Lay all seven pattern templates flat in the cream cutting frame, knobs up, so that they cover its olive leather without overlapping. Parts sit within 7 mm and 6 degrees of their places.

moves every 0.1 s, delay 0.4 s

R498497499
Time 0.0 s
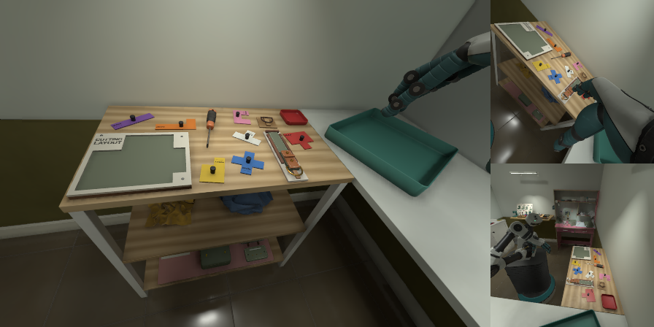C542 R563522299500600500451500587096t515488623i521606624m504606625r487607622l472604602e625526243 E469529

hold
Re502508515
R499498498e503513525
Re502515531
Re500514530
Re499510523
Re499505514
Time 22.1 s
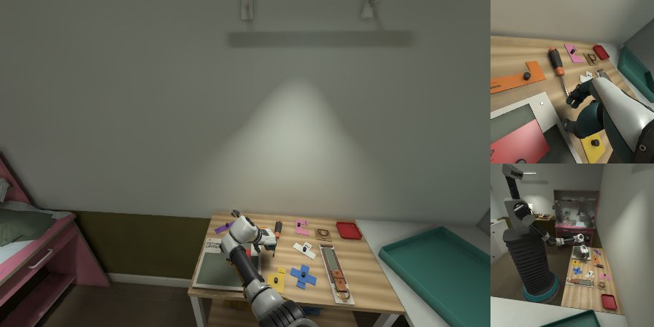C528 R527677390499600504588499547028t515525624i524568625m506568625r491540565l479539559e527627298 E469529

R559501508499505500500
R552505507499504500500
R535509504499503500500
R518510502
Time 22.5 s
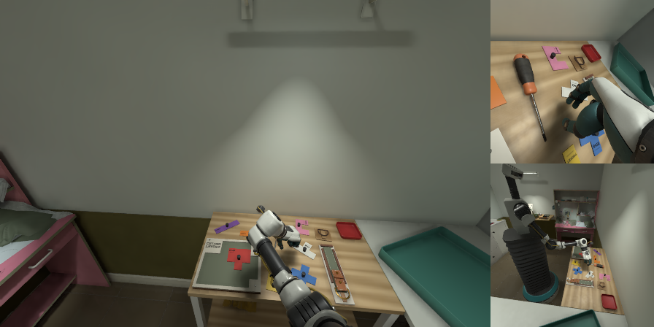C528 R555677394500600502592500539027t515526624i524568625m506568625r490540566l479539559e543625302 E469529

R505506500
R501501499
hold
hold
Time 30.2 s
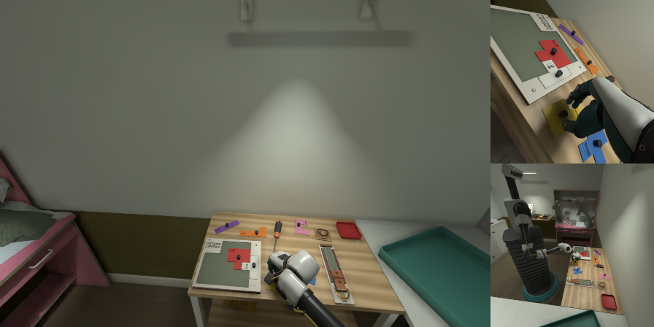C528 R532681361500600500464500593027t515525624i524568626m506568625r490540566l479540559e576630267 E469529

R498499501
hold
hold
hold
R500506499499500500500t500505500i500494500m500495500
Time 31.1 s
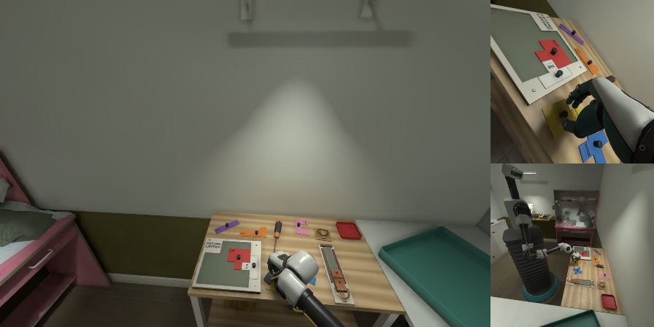C528 R531682362500600500464500593025t515526624i524567626m506567625r490540566l479540559e575630267 E469529

Rt499504500i499494500m500495500
Rt500504500i499494500m500495500
Rt500502499i499498499m500499499
Rt501508497i499497498m500497498r500500499l500500499
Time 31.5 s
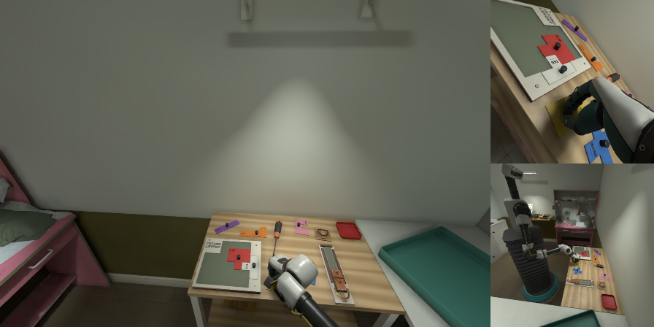C528 R531687361500600499464501593012t515532624i524558626m506560625r490540566l479540559e573631266 E469529

Rt501513495i499495497m499496497r500500497l500500497
Rt501510497i499496498
Rt501508498r500500497l501501497
R499497500t501507499i499496499m500497499r500500497
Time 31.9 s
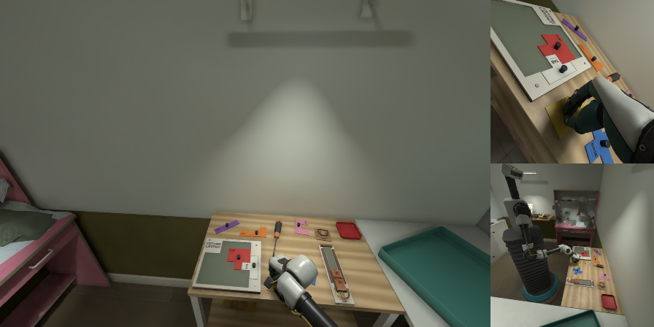C528 R531687361500600499464501593009t515533624i524556626m507558625r490540566l479540559e573631266 E469529

R499491500t501506499r500500497l500501498
R498483500500498500500t501505498i500497499m500498499r500500497l500500498
R491474500500489500500t500504498r500501498l500500498
R483468501500477500500t500504499i500498499m500498499l500500499
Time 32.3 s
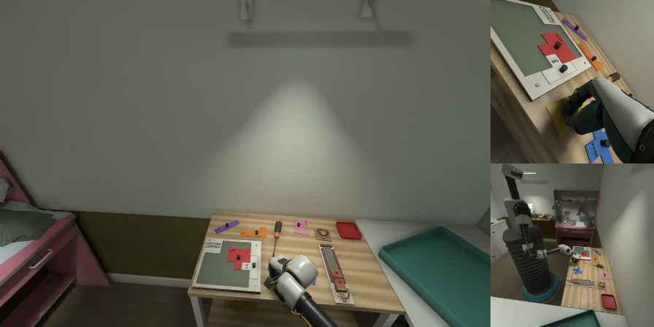C528 R531686361500600499464501593008t515534624i524556625m506558625r490540561l479541555e573631266 E469529

R474473501500465500500r499501500l500500501
R469483501500458500500r499501501
R466492502500455501500
R466496503500454501500
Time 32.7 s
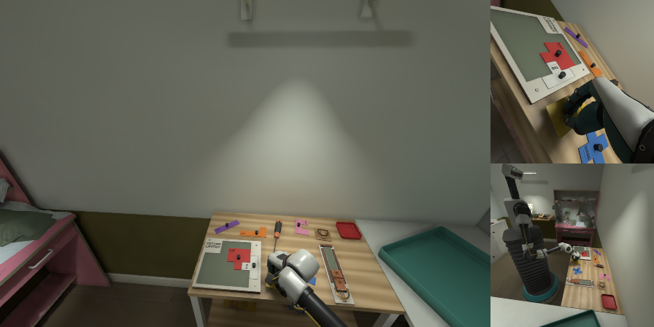C528 R528678361500600499450501587009t515533624i524556625m506558625r490541559l479541553e578628270 E469529

R465498502500453501500
R465498502500453501500
R465500501500453501500
R466501502500455500500
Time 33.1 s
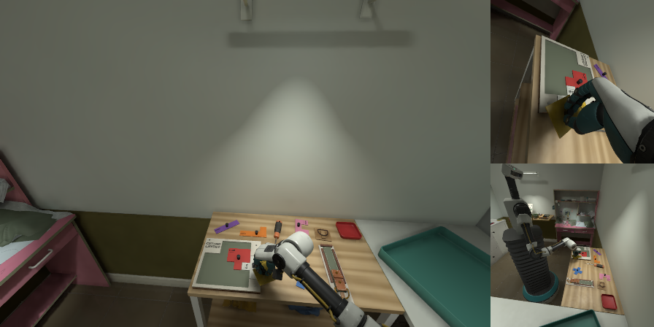C528 R516674362501600500410501543009t515533624i524556625m506558625r490541560l478541554e572627282 E469529

R470507501501460500500
R476512500501467500500
R487515499500481500500
R495512499
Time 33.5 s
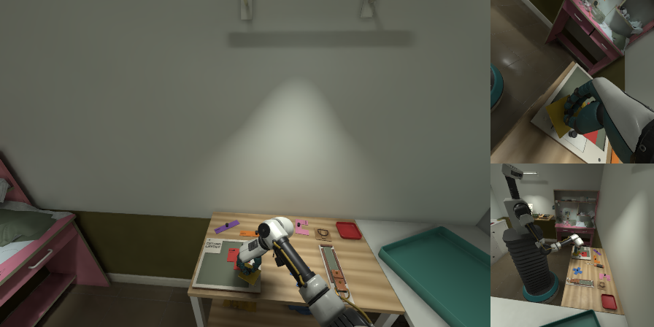C528 R502675363500600500402500479009t515533624i524556625m506558625r490541560l478541554e551627297 E469529

R501508498
hold
R500499499
hold
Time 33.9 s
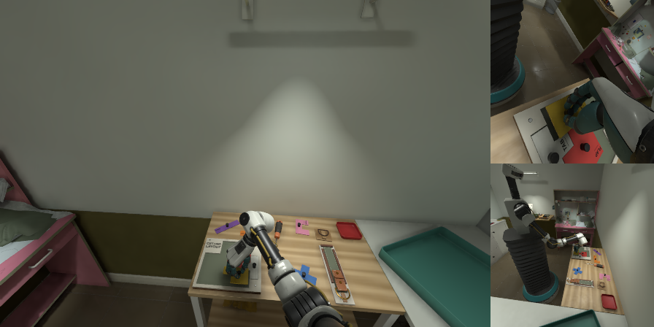C528 R496680363500600500413499450009t515533624i524556625m506558625r490541560l478541554e537624303 E469529

R499498499501500500500
R500499498504501498500
R500499497507502495500
R499500497
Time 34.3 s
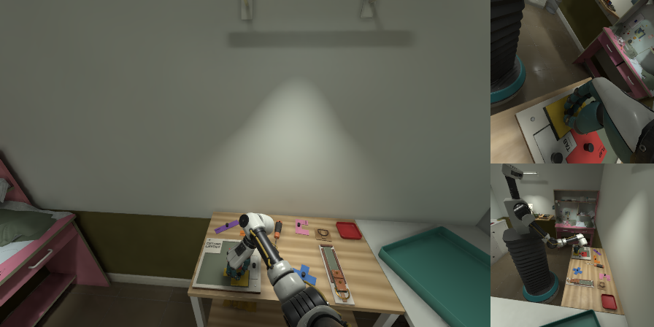C528 R496681363500600500413500450009t515533624i524556625m506558625r490541560l478541554e536624303 E469529

R499502498
R500503500501500500500
R500502500
R501501499
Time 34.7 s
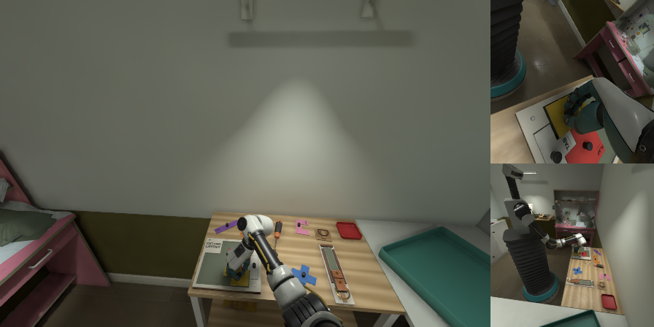C528 R496682363504600506413507452009t515533624i524556625m506558625r490541560l478541554e536627299 E469529

R501500498
R501500498
hold
R500499499
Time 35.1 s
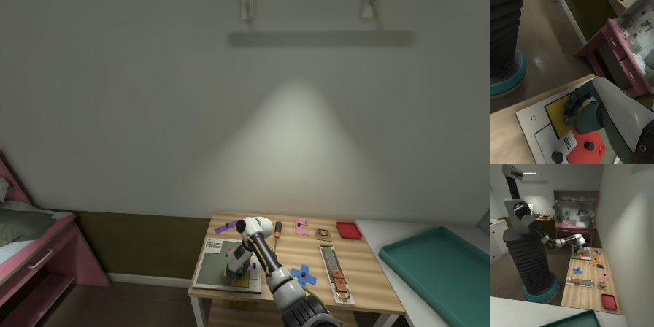C528 R496683363504600507413507452009t515533624i524556625m506558625r490541560l478541554e536627299 E469529

hold
hold
hold
hold
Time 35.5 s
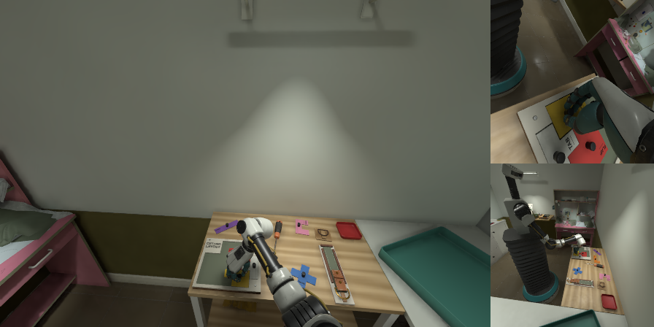C528 R497684363504600507413507452009t515533624i524556625m506558625r490541560l478541554e536627299 E469529

R500498498
hold
hold
Rt501505499i499498500m500499500
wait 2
Rt500502499i500499499
R500499499t500499500i500500499m500499500
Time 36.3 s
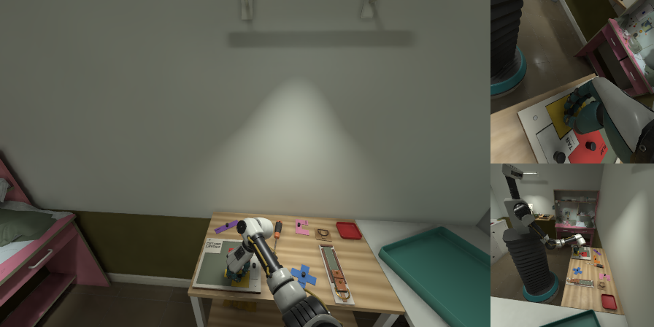C528 R497684363504600507413507452009t515533624i524556625m506558625r490541560l478541554e537627299 E469529

Rt500498500i500502500m500502500
R500496499t500496500i500504500m500505500
R500489498t500492500i500512500m500510500r500500502l500499501
R503483499500503500500t500494500i500510500m500507500r500499503l500499503
R520481500499514500500t500497500r500498503l501498503
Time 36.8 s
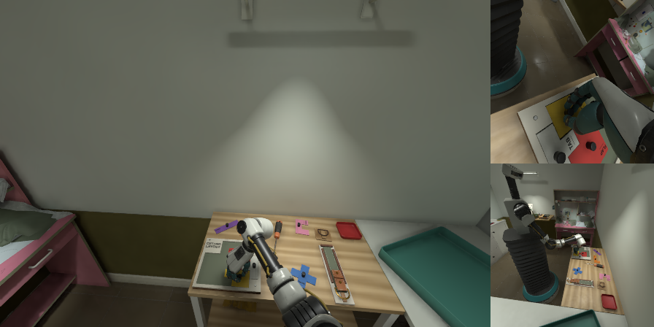C528 R497684363504600507413507452011t515532624i524557625m506559625r490541560l478541554e537627299 E469529

R539483502499527501500r500499503l501499503
R556488503499538501500
R562494503499543502500r500500502
R563498503499544502500l500500501
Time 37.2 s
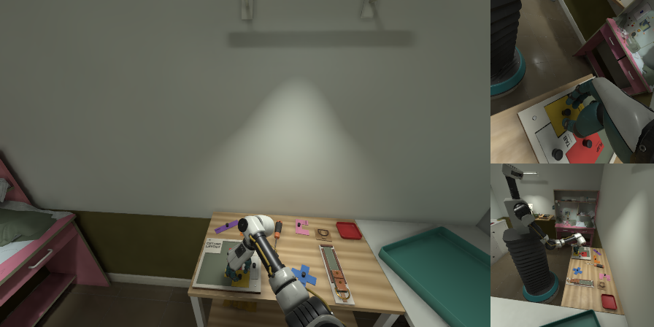C528 R500679363505600506409507459027t515525624i524568625m506568625r490540563l478539557e542628298 E469529

R562498503499544503500r500500501
R561498503500544503500
R559498503500543502500
R556501504500540502500
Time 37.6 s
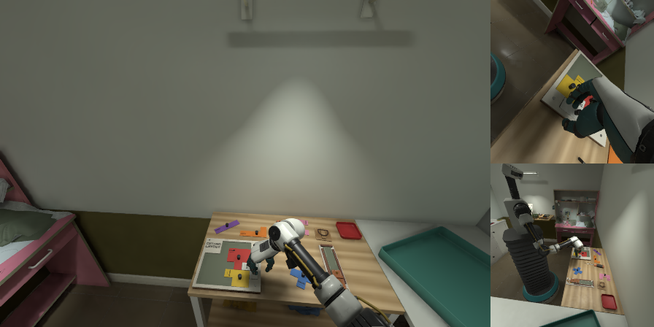C528 R523676365505600502401505514027t515525624i524568625m506568625r490540565l479539559e574623289 E469529

R552504504501537502500
R538508502501528502500
R522512501501517501500
R509510500500508500500
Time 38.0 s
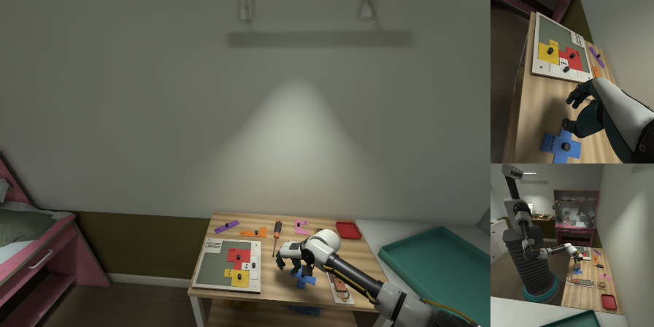C528 R551677366502600499431502572027t515525624i524568625m506568625r490540566l478539559e599605282 E469529

R502505500
hold
hold
hold
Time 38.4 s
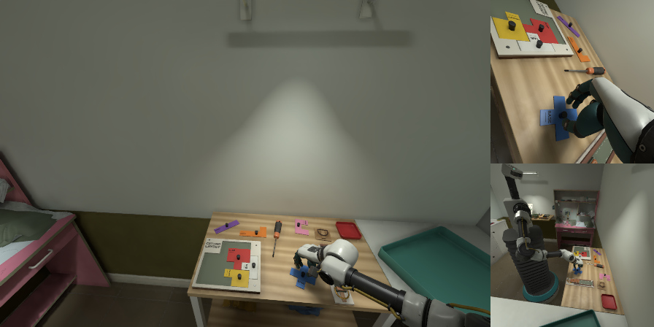C528 R559681367500600500448500585027t515525624i524568625m506568625r490540566l478539559e602602278 E469529

hold
hold
R499498500
R498498501
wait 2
R499499499
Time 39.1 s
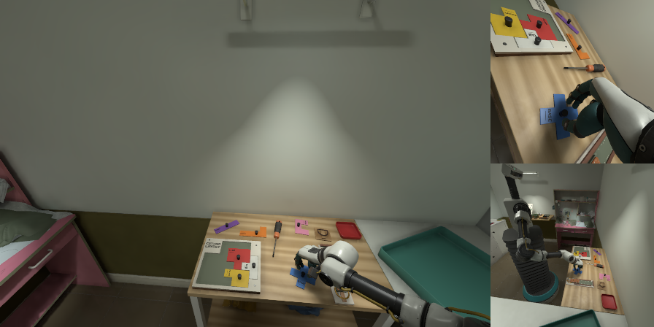C528 R560681367500600500448501586027t515525624i524568625m506568625r490540566l478539559e602603278 E469529

R499501499t500505500i500495500m500495500
R499507498
R499512499501501501500t500505500i500495500m500495500
R498512499t500504500i500495500m500495500
R499509499500500500500t500504500i500495500m500495500
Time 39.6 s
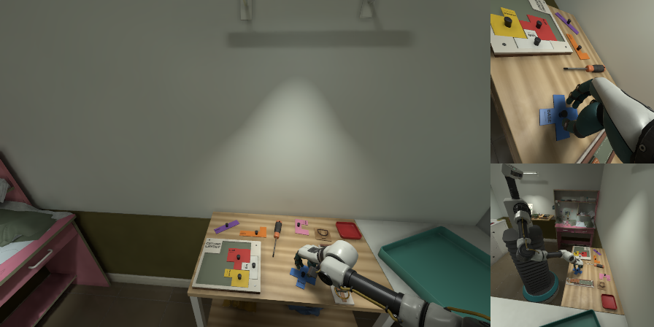C528 R559681367500600500448501586027t515526624i524568625m506567625r490540566l478539559e602604278 E469529

Rt500504500i500494500m500495500
R499500500t500505500i500494500m500495500
Rt500500499i500494500m500500499
Rt501505498i499498499m500498498
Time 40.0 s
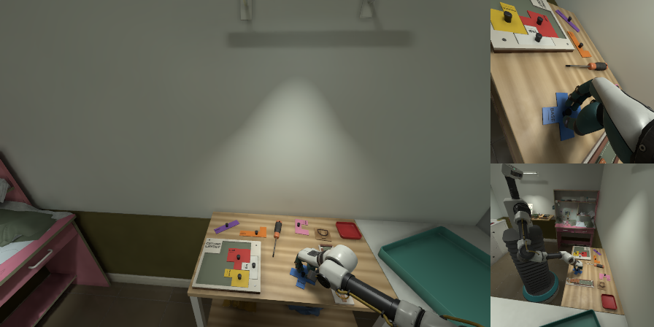C528 R559686367499600500449499586014t515532624i524561626m506560626r490540566l478539559e598609276 E469529

Rt501511497i498497498m500496498r500501498l501501498
Rt501513497r500500497
Rt501510497i499496498r500500497l501501497
Ri499495498r500500497
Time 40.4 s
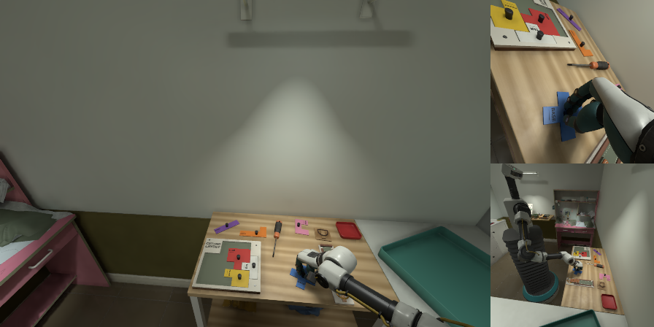C528 R559687367500600500449500586010t515532625i525556626m506558625r490540566l478539559e598609276 E469529

R499496500t501506498i499495498r500500497l501500498
R499489500i499496499m500497499r500500497l500500498
R495480500t500505499i499497499l500500498
R483469501500497500500r500501498l500501498
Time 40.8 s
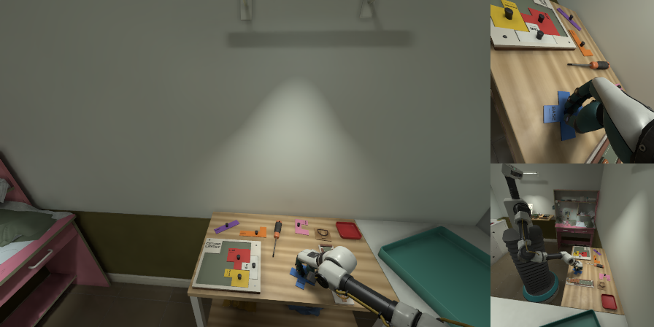C528 R559687367500600500449500586008t515535624i524558626m506558625r490540562l479540556e598609276 E469529

R468467503500495500500t500505499
R451476506500493499500t500505499m500498499
R439490508500492500500i500498499r500501501l500500501
R432496509500490500500
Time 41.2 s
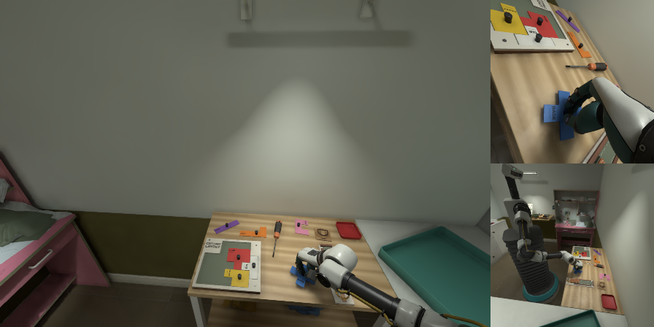C528 R558682367500600500449500586009t515534624i524558626m506558626r490540560l479540554e601604278 E469529

R433498508500490500500
R433499508500490500500
R434499508500491500500
R434498508500491500500
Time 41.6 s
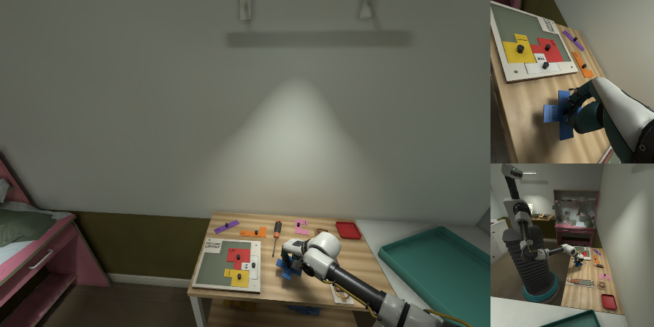C528 R535674370500600500439500579009t515534625i524558625m506558625r490541560l478541554e585619280 E469529

R435498508501490500500
R435499507501490500500
R438501507500491500500
R446507506500492500500
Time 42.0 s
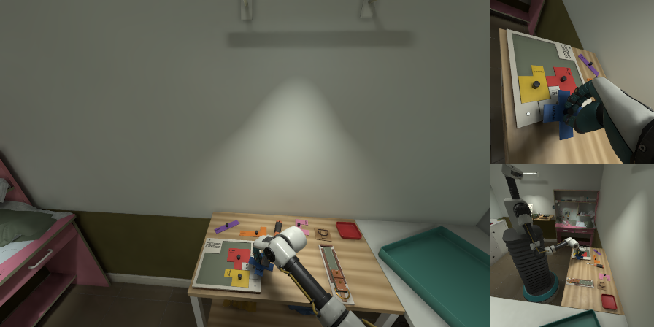C528 R508674373500600500428500570009t515534625i524558625m506558626r490542560l478541554e555632284 E469529

R458513505501494500500
R478517502501497500500
R493514500
R501507498
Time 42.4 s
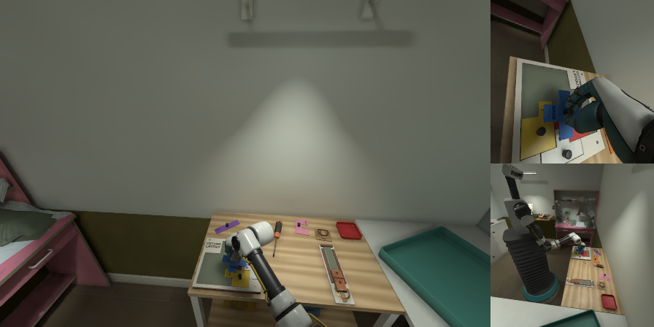C528 R486675377500600500421500561009t515534625i524558625m506558626r490542560l478541554e530632290 E469529

hold
hold
hold
hold
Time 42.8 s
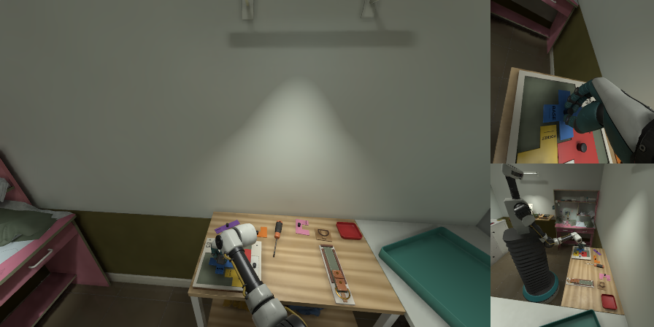C528 R478681378500600500418500557009t515534625i524558625m506558626r490542560l478541554e525631291 E469529

hold
hold
R500498498
hold
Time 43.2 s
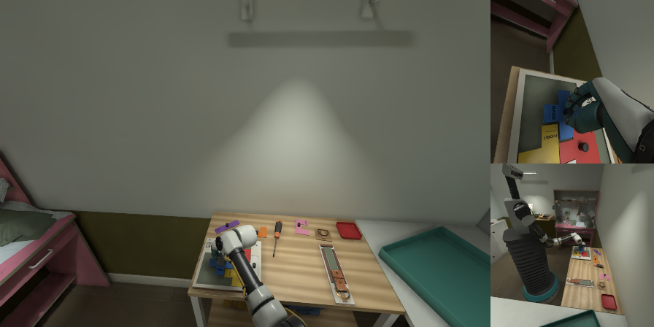C528 R478682378500600501418500557009t515534625i524558625m506558626r490542560l478541554e525631291 E469529

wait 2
R499500498502500494500
R499500498505500490500
R498501498504500492500
R499501499502500496500
R500502499
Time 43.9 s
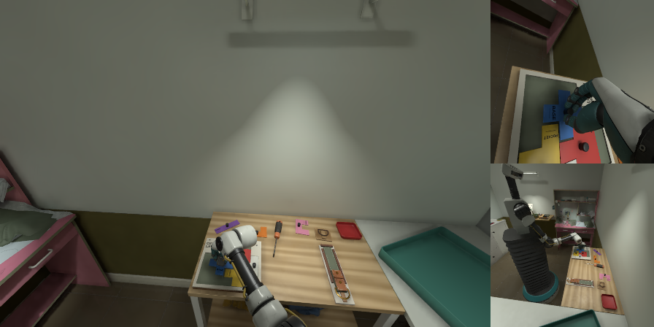C528 R478682377503600501418502557009t515534625i524558625m506558626r490542560l478541554e524631290 E469529

R500502499
R501501499
hold
R500499498
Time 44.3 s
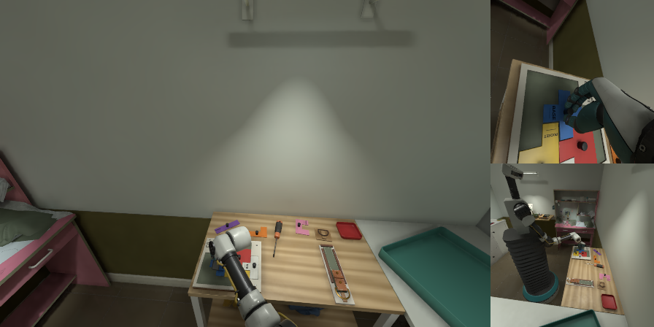C528 R478683377510599505418506558009t515534625i524558625m506558626r490542560l478541554e521631289 E469529

R500500498
hold
hold
Rt500502499i500499500m500499499
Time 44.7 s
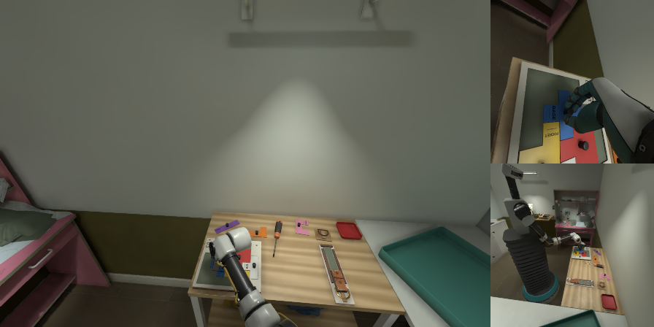C528 R478684377510599505418506558009t515534625i524558625m506558625r490542560l478541554e521631289 E469529

R500500499t500499500i500500501m500499500
R500499499t500498500i500502500m500502500
R500497499t500496500i500504499m500504500
R500489499t500491500i500510499m500511500r500499502l500500501
R502481499500503500500t500494500m500509500r500500502l500499503
R517476499500512501500m500505500r500500503l501498503
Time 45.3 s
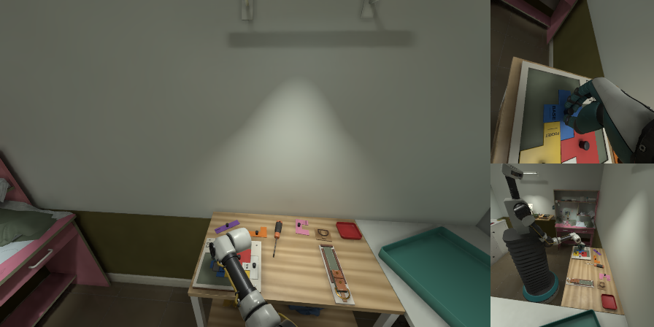C528 R478684377510599505418506558011t515532625i524558626m506558625r490542560l478541554e521631289 E469529

R536476498500524501500r500500502l501499503
R552483498500534501500i500500501r500500502l500500502
R560492498500539501500r500500502l500500502
R563498498500541502500
